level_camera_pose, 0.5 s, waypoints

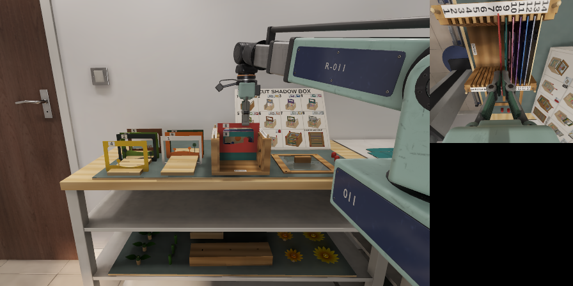R 108 137 819, 0 100 -1, 2 1 100, 1. Base. Camera 1108, 0 25 97, 100 1 0
R527534455500600499502501600001 B500500500

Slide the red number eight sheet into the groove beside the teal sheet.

R527541455500600500502500600016
